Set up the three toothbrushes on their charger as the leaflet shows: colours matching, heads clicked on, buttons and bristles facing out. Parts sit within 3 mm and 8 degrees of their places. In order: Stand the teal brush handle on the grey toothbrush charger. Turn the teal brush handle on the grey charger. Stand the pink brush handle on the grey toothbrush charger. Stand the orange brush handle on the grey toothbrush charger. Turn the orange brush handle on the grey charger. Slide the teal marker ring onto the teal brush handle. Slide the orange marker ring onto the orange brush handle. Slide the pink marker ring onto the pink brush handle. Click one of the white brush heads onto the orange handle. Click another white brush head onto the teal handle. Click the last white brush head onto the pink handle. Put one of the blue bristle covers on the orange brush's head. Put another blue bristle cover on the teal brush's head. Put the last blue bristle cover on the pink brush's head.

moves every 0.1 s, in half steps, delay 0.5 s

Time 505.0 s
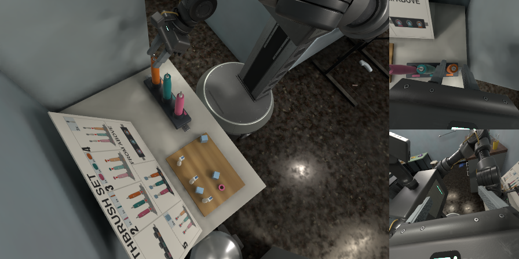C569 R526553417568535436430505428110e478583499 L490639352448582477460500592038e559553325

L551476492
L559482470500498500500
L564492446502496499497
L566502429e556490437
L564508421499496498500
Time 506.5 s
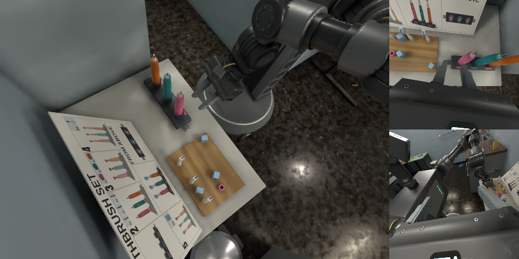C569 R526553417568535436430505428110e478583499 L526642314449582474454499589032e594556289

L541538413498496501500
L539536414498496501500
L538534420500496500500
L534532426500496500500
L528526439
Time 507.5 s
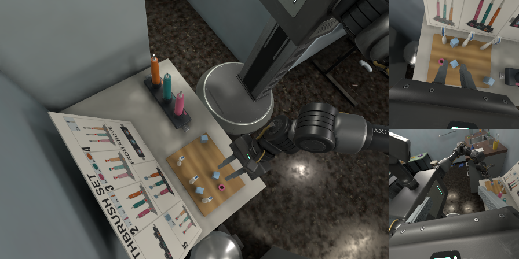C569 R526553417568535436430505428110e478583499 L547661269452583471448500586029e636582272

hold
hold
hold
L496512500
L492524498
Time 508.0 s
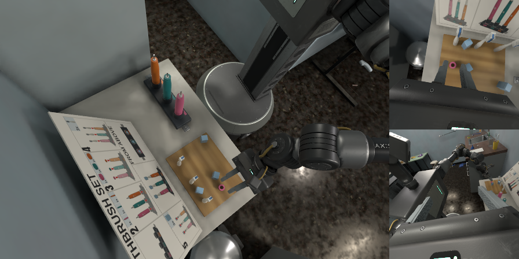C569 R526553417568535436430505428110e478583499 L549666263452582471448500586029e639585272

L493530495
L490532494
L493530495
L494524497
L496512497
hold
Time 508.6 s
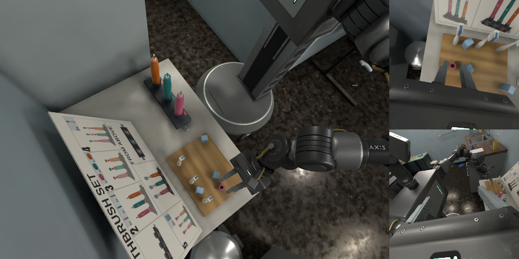C569 R526553417568535436430505428110e478583499 L547670263452582471448500586029e637587271

hold
L501500502500498500471
hold
hold
hold
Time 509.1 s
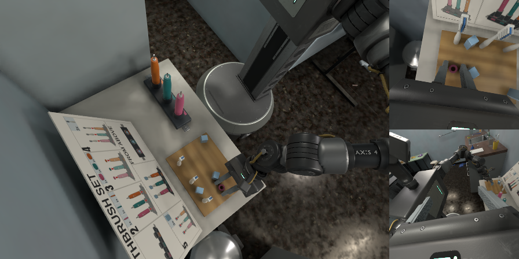C569 R526553417568535436430505428110e478583499 L546675262452582471448500586029e635589271

L500496500
L500484500
L500472500
L500466500
L502468499500500500500
L500480500
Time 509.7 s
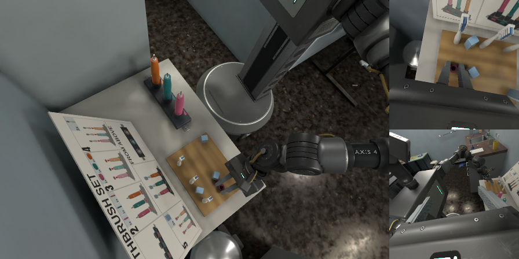C569 R526553417568535436430505428110e478583499 L546675262452582470448500585019e635589271

hold
hold
hold
L495486512
L489470529
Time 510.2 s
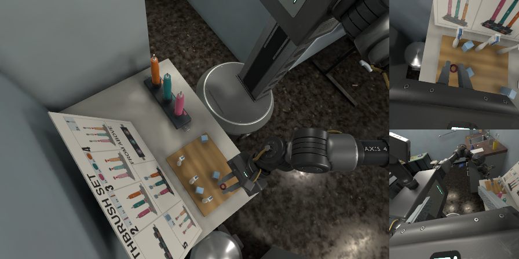C569 R526553417568535436430505428110e478583499 L546668262452582470448500585019e636587271

L480454550
L473444567500502500500e456456506
L468438579
L467438585
L465442586
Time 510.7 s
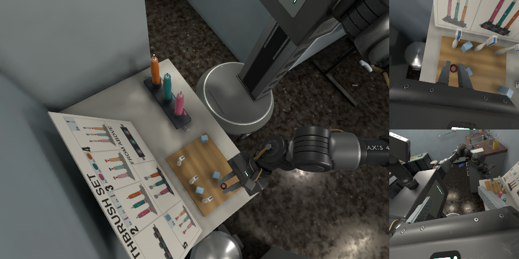C569 R526553417568535436430505428110e478583499 L546667263451582470448500585019e636586272

L464442588501502497500
L464444591e416434538
L464446591500502500500e417430548
L464448591e421432555
L465448590500502500500e426436560
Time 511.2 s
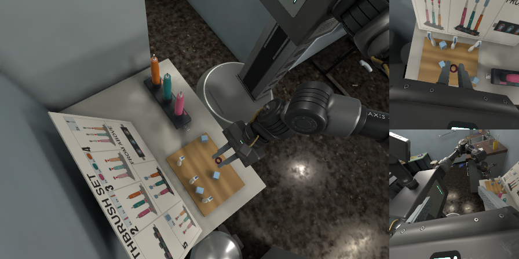C569 R526553417568535436430505428110e478583499 L537650284451582471449500586019e619572275

L466452583e434440562
L470460574e448434568
L473472558e460448559
L472484545e465472544
L471498530e468492529
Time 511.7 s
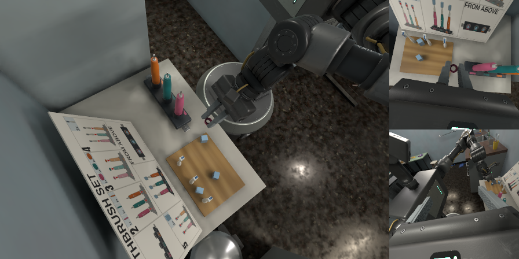C569 R526553417568535436430505428110e478583499 L528635308451582471450500587019e597553288

L471508518
L483508510
hold
hold
hold
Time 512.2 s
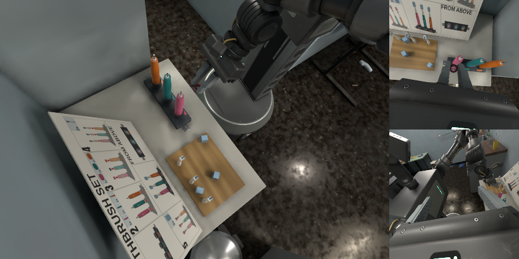C569 R526553417568535436430505428110e478583499 L519627325451582471450500587019e586543303

hold
hold
L486500492
L475500484
L472502483
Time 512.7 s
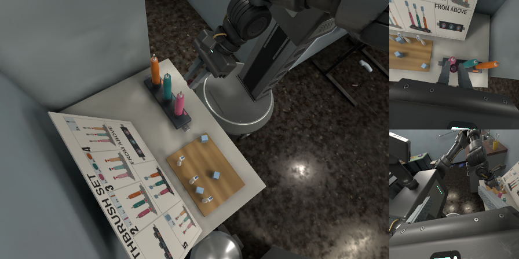C569 R526553417568535436430505428110e478583499 L516628327451582472450500587019e583543304

L475506484
L483510491
L494514497
L499516498
L500518500
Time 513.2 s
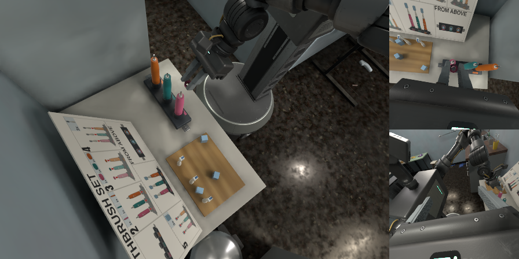C569 R526553417568535436430505428110e478583499 L513628325451582472450500587019e582545303

L500520500
L500520500
L500520500
L500520500
L500518500
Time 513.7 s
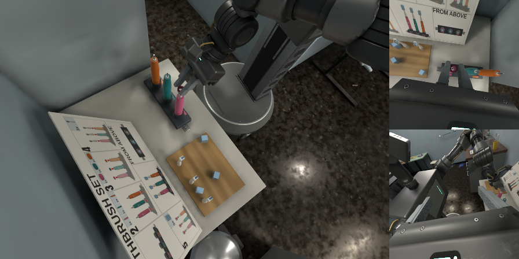C569 R526553417568535436430505428110e478583499 L510632323451582472450500587019e580549302

L501514502
L500508500
hold
hold
hold
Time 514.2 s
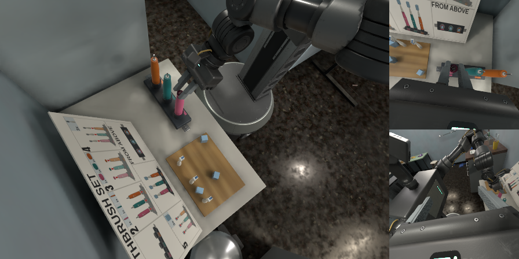C569 R526553417568535436430505428110e478583499 L510637323451582472450500587019e579552301

L502502499
L502502499499500498519
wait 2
L500500500
L501498502
L511490508
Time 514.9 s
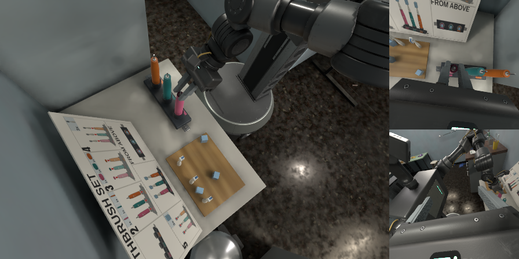C569 R526553417568535436430505428110e478583499 L510639323450582472450500587019e578553301

L525484511e513476502
L538484506e522476495
L546496493500500500500e530488484
L543518467501502502500e539514460
L538540440501504502497e549540441
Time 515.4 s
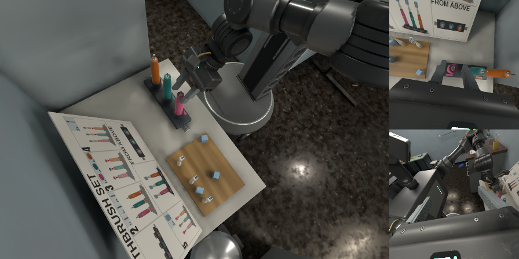C569 R526553417568535436430505428110e478583499 L510639323451582471450501587038e578552302

L526554424500504500500
L514556419500504500500
L505554417499504503500
L500552418499504503500
L500550422499504503500
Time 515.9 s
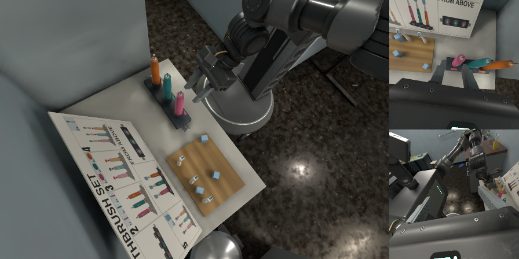C569 R526553417568535436430505428110e478583499 L521639320450582472451500587038e587553294

L498544430499504503500
L493536447e528530484
L490528462e514518492
L488522475
L488520482
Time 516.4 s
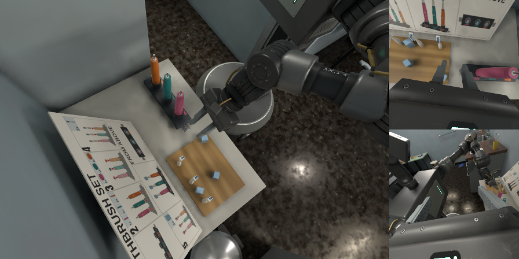C569 R526553417568535436430505428110e478583499 L523654297448581474455500589035e603572279

L492514490
L496504497
hold
hold
hold
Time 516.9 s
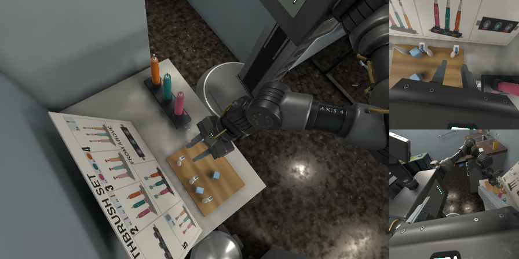C569 R526553417568535436430505428110e478583499 L521663285447581474456500590035e606578276

hold
L493510495
L484520493
L476526490
L473530488
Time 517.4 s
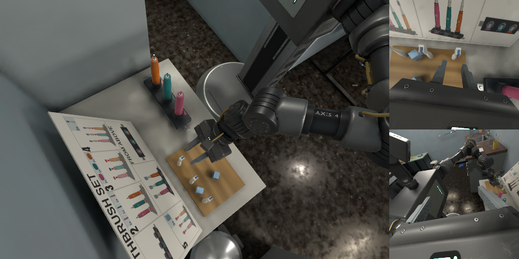C569 R526553417568535436430505428110e478583499 L520664285447581474456500590035e606579277

L477528488
L482522492
L484520493
L487518493
L491510496
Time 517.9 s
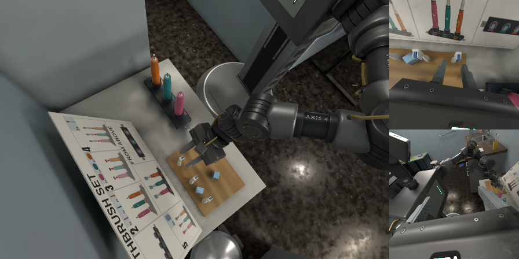C569 R526553417568535436430505428110e478583499 L515670282447581474456500590035e602583277

hold
hold
L503498501500500500465
hold
L500500500
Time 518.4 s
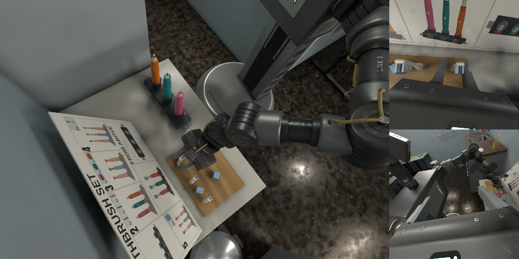C569 R526553417568535436430505428110e478583499 L511675280447581474456500590035e599586278

hold
hold
hold
L500498500
L500490500
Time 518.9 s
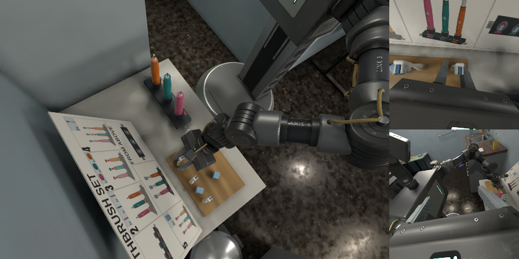C569 R526553417568535436430505428110e478583499 L512675280447581474456500590013e599586278

L500480500
L500474500
L500470500
L501472502
L500476500
L500486500499500498500
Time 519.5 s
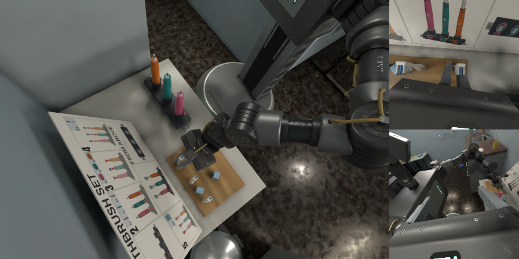C569 R526553417568535436430505428110e478583499 L512673280447581474456500590012e599585278

L500496500
hold
hold
L498486513
L496468525e489474509
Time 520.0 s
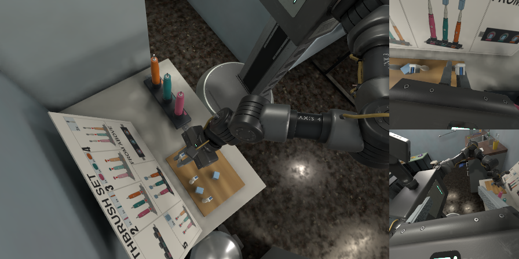C569 R526553417568535436430505428110e478583499 L512666280447581474456500590012e600582278

L492446543e481460515
L491432558e479446521
L491422567
L490420569
L488424573
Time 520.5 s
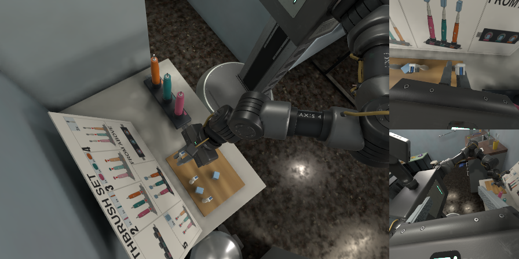C569 R526553417568535436430505428110e478583499 L511663283447581474456500590012e599579279

L488428578
L487434583
L487440587497498499500e453440560
L485448593e449440569
L484458598e449448574
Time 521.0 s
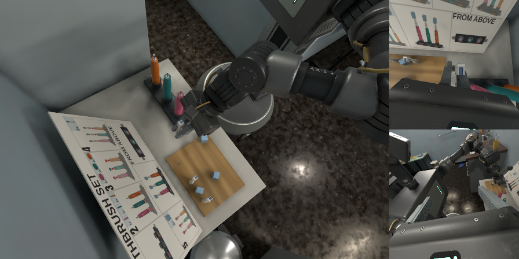C569 R526553417568535436430505428110e478583499 L508643301447581474456500590012e592563287

L484470603
L483478601
L483488594e453470581
L485496584e464466584
L487504567e470478569
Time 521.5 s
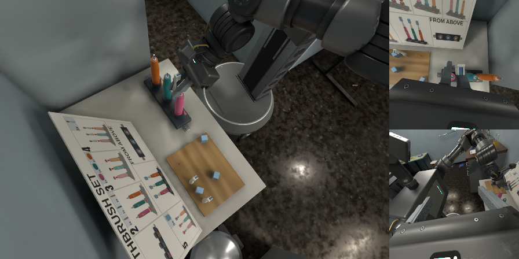C569 R526553417568535436430505428110e478583499 L504627326448581473455501589012e579548304

L483510548
L479514532
L478516522
L485510510
hold
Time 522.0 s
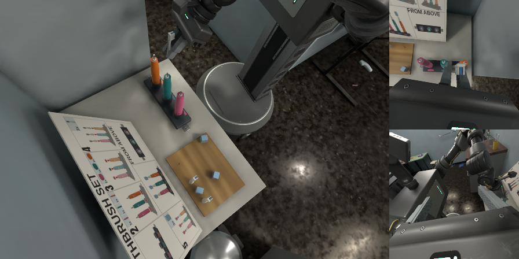C569 R526553417568535436430505428110e478583499 L500625350448581472455502589012e567540325

hold
L502500499
hold
hold
hold
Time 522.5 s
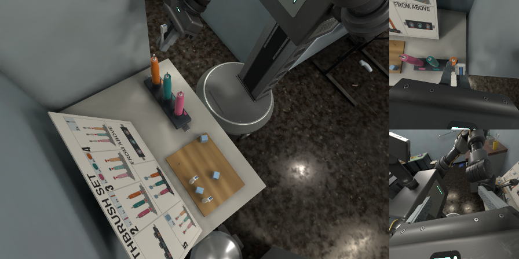C569 R526553417568535436430505428110e478583499 L496627355448581473455501589012e562542330

hold
L490500494
L477500488
L473502485
L473506485
L483508489
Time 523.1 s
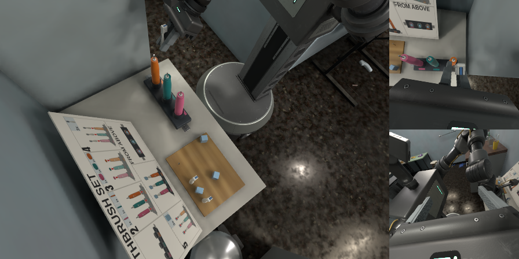C569 R526553417568535436430505428110e478583499 L496628355448581473455501589012e562543330

L493512495
L498516501
L501518502
L500520500
L500522500
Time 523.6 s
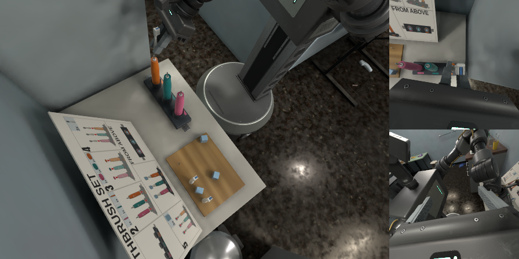C569 R526553417568535436430505428110e478583499 L490628352448581473455501589012e561546329

L500520500
L502520499
L502518499
L502520499
hold
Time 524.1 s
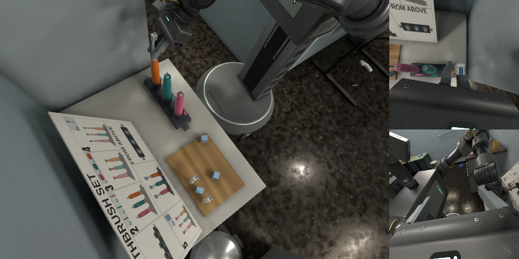C569 R526553417568535436430505428110e478583499 L489633352448581473455501589012e559549329

L499512498
L499504498
L499498498
L499494498e504488507
L502488499e506486506
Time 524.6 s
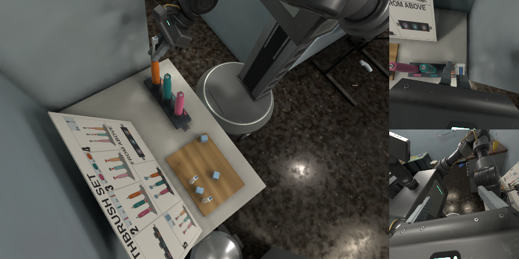C569 R526553417568535436430505428110e478583499 L490636352447580472455501589012e558550329

hold
hold
hold
hold
L500502500
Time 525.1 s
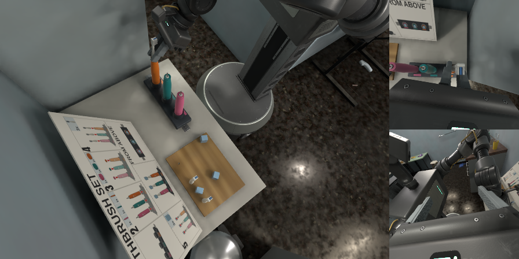C569 R526553417568535436430505428110e478583499 L489635351448581473455501589012e559549329

L500506500
L500506500
L500504500500500500519
hold
hold
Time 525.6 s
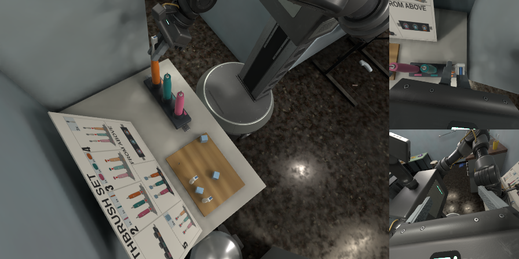C569 R526553417568535436430505428110e478583499 L489635351448581473455501589012e559549329

hold
hold
hold
L503500501
L515490506
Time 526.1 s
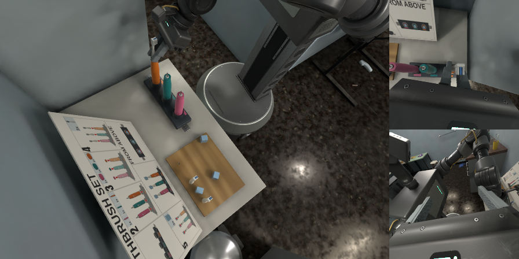C569 R526553417568535436430505428110e478583499 L489636351448581473455501589021e558550329

L526480511
L540472505500502500500
L550470495500506500500
L558474468500512500500
L562482438500518500500
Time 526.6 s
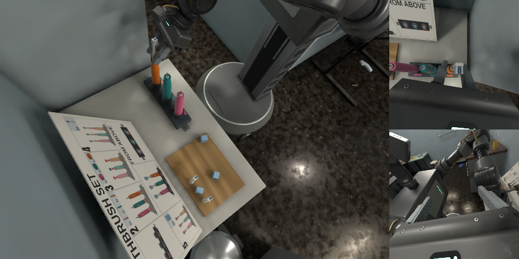C569 R526553417568535436430505428110e478583499 L491635352448581473455501590031e559549329

L561494420502522499500
L557506413502522499500e592518390
L551514410499524498500
L546516410499526498500
L544520410502526499500
